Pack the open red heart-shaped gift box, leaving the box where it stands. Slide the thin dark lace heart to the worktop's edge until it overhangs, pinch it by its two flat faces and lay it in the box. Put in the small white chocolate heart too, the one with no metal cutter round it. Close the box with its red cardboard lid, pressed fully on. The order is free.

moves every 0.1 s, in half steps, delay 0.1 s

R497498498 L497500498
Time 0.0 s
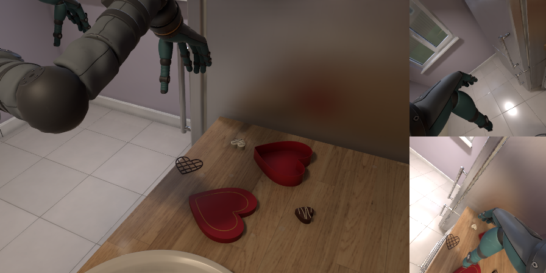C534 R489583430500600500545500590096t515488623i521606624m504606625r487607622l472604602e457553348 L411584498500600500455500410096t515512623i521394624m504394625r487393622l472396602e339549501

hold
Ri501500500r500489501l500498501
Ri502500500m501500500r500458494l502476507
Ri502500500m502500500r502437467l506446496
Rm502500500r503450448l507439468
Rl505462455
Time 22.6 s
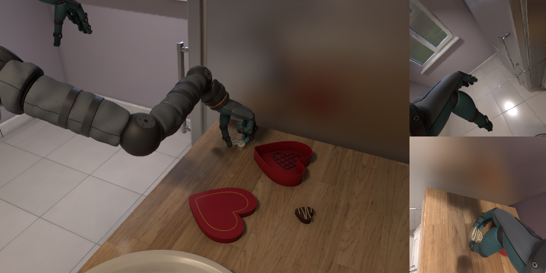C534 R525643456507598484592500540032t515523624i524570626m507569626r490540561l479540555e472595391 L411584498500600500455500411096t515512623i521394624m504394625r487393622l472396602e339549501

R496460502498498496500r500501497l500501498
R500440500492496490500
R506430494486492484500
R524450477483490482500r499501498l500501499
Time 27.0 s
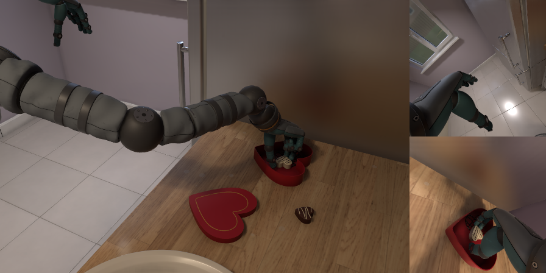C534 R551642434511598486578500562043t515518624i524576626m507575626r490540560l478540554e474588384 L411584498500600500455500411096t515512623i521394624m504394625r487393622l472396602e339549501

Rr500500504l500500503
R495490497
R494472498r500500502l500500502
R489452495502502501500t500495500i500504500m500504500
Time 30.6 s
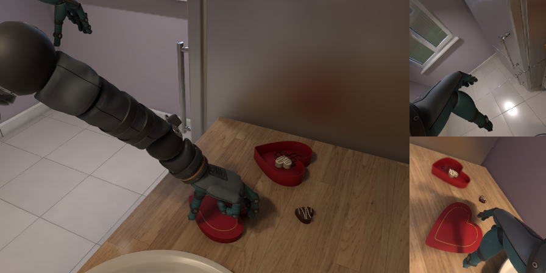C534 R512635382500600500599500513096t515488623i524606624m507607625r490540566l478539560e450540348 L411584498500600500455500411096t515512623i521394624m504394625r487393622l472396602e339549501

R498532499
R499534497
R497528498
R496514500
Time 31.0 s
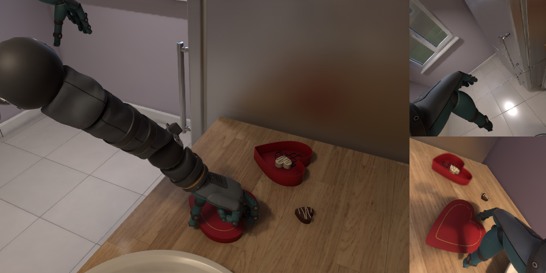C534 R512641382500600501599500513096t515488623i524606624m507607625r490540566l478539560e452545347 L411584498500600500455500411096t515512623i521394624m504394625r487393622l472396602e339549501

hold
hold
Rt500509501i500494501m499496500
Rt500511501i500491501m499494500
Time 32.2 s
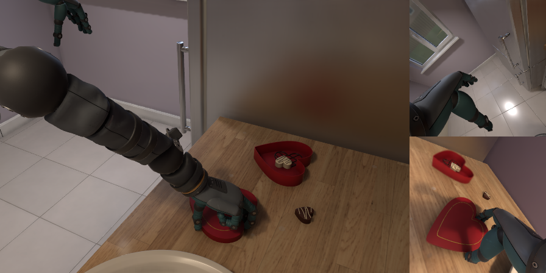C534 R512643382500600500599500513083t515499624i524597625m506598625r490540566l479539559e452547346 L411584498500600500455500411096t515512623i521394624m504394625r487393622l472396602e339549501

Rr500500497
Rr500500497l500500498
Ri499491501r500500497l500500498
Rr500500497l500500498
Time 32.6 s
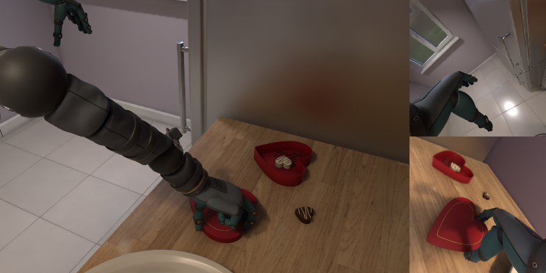C534 R512643382500600500599500513081t515501624i524596625m506598625r490540562l479540556e452547346 L411584498500600500455500411096t515512623i521394624m504394625r487393622l472396602e339549501

hold
R497496501r500501497l500501498
R501480503
R507458507
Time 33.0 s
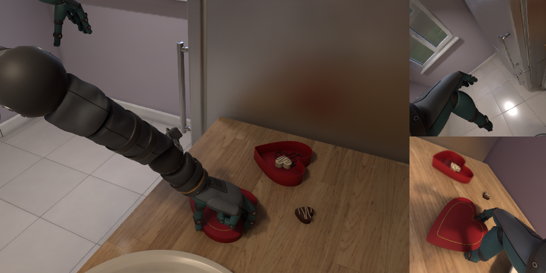C534 R512642382500600500599500513081t515501624i524596625m506598625r490540558l479540553e452545347 L411584498500600500455500411096t515512623i521394624m504394625r487393622l472396602e339549501

R522442526498500499500r500501499l500501498
R539440546
R556458561
R567482571r499501499
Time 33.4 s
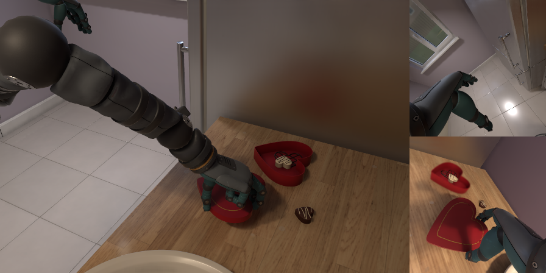C534 R518632387500600500599500513081t515501624i524596625m506598625r490541557l478541551e454539352 L411584498500600500455500411096t515512623i521394624m504394625r487393622l472396602e339549501

R569492574
R568492576
R566494575
R564496571500500496500
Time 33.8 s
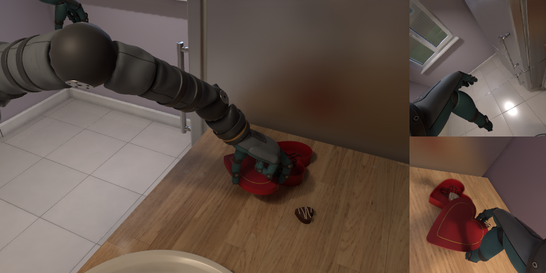C534 R533629404500600499599501513081t515501624i524596625m506598625r490542556l478541551e465546361 L411584498500600500455500411096t515512623i521394624m504394625r487393622l472396602e339549501

R558500565498500492500
R550504555496500491500
R540504545496500491500
R530504535498500492500
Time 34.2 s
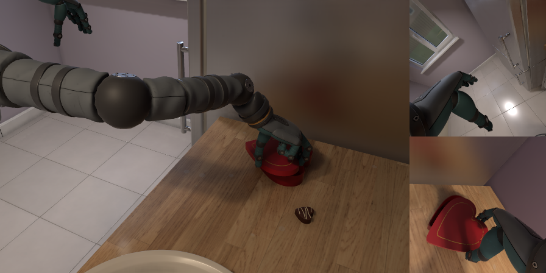C534 R547630419502600498599498513081t515501624i524596625m506598625r490542556l478541551e473567369 L411584498500600500455500411096t515512623i521394624m504394625r487393622l472396602e339549501

R514500519
R501498506
hold
hold
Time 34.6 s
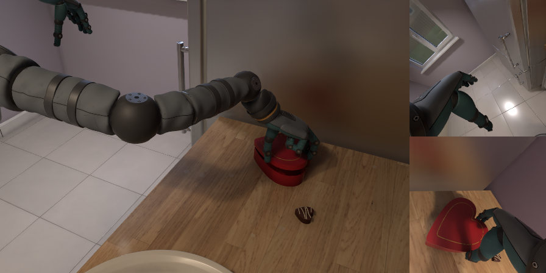C534 R551631423505600497599495513081t515501624i524596625m506598625r490542556l478541551e474576375 L411584498500600500455500411096t515512623i521394624m504394625r487393622l472396602e338549501

R497508498502500497500
R497516498503498495500
R495516497
R497512498
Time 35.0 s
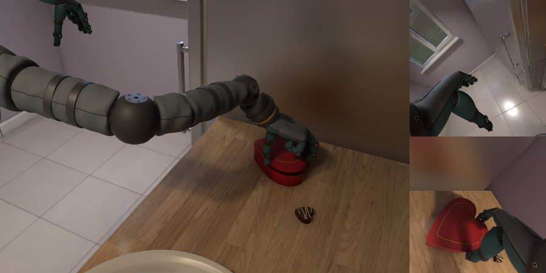C534 R551633424507600498599493514081t515501624i524596625m506598625r490542556l478541551e474576374 L411584498500600500455500411096t515512623i521394624m504394625r487393622l472396602e339549501

R499506497
R500502496
R500504496502500504500
R499506497504500505500
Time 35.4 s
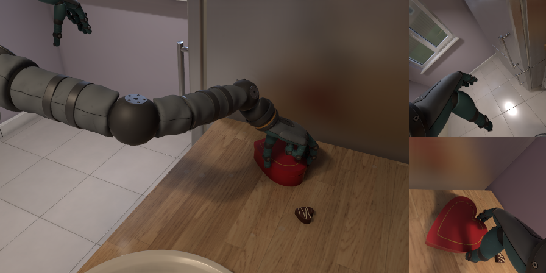C534 R552634423507600499599493514082t515500624i524596625m506598625r490542556l478541551e474577375 L411584498500600500455500411096t515512623i521394624m504394625r487393622l472396602e339549501

R499508497504500505500
R498510499503500507500
R497514498
R496516500501500503500
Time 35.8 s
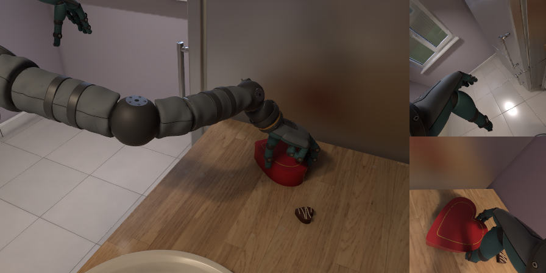C534 R552635423502600502599498514081t514500624i524596625m506598625r490542556l478541551e474579376 L411584498500600500455500411096t515512623i521394624m504394625r487393622l472396602e339549501

R494514498
hold
hold
R497502498
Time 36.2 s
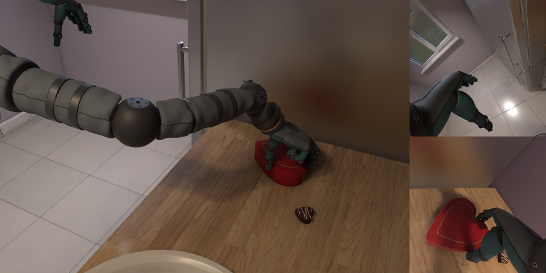C534 R552636423501600502599498514081t513501624i524596625m506597625r490542556l478541551e475579377 L411584498500600500455500411096t515512623i521394624m504394625r487393622l472396602e339549501

R497498498
R495498497500498500500t503518500i499490501r500501499
R492498497
R492498497
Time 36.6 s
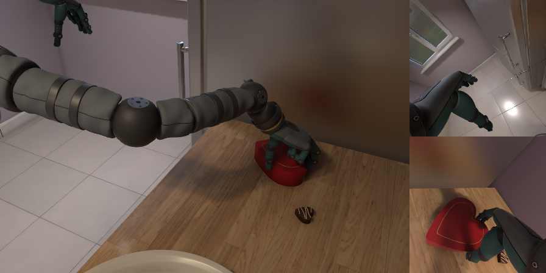C534 R552636423501600502599499515081t514501624i524596625m506597625r490542556l478541551e474579376 L411584498499600500455500411096t515512623i521394624m504394625r487393622l472396602e339549501

R494498498501500498500
hold
hold
R497496498
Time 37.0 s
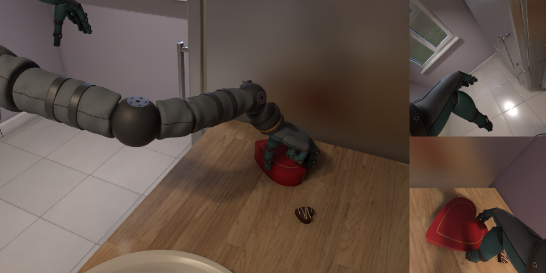C534 R552636423501600502599498515081t515501624i524596625m506597625r490543556l478541551e474578376 L411584498500600500455500411096t515512623i521394624m504394625r487393622l472396602e339549501

hold
hold
R495496497
hold
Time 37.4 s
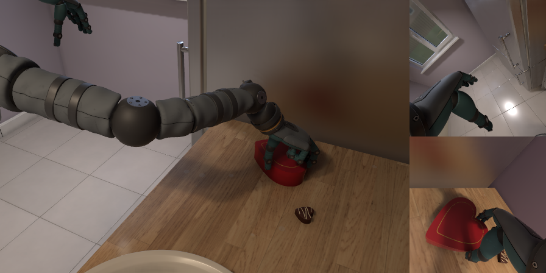C534 R552636423501600502599498515081t515501624i524596625m506597625r490543556l478541551e474578376 L411584498500600500455500411096t515512623i521394624m504394625r487393622l472396602e339549501

hold
hold
R496498500500498500500
hold
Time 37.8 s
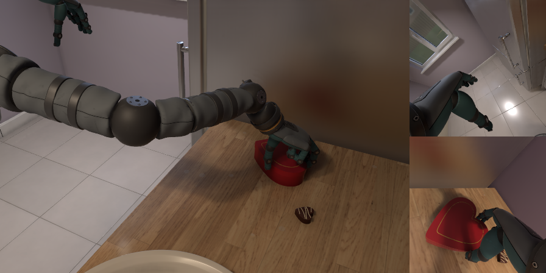C534 R552636423501600502599498515081t515501624i524596625m506597625r490543556l478541551e474578376 L411584498500600500455500411096t515512623i521394624m504394625r487393622l472396602e339549501

R497496498500498500500
R497496498500498500500
R497498498500496500500
R494498498
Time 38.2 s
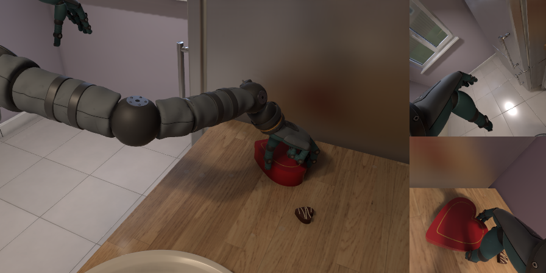C534 R552636423501600502599499517081t515501624i524596625m506597625r490543556l478541551e474578376 L411584498500600500455500411096t515512623i521394624m504394625r487393622l472396602e339549501

hold
hold
R497500498501500498500t500518500
R494502498502500497500
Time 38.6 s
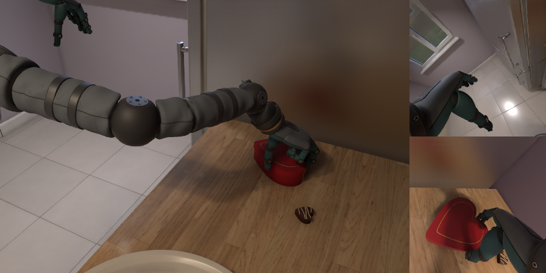C534 R552636423501600502598499518081t515501624i524596625m506597625r490543556l478541551e474578375 L411584498500600500455500411096t515512623i521394624m504394625r487393622l472396602e339549501

R494504498502500494500
R495504497502500494500
R495506497
R497506498499500497500
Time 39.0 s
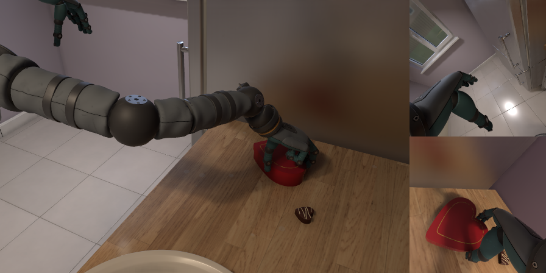C534 R552637423504600503598495518081t515501624i524596625m506597625r490543556l478541551e474577374 L411584498500600500455500411096t515512623i521394624m504394625r487393622l472396602e339549501

hold
R496500500
hold
hold
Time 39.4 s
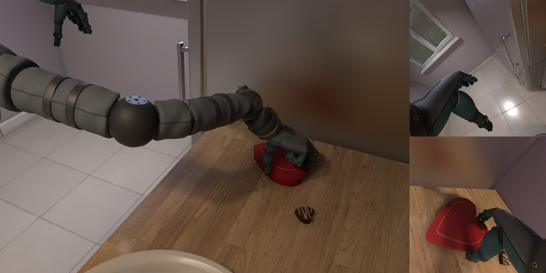C534 R552638423505600503598494518081t515501624i524596625m506597625r490543556l478541551e474577374 L411584498500600500455500411096t515512623i521394624m504394625r487393622l472396602e339549501

Rt500513500i499492501m501494500
Rt500504500i500497500m500498500
Rt500499500i500501500m500501500
Rt500499500i500502500m500502500
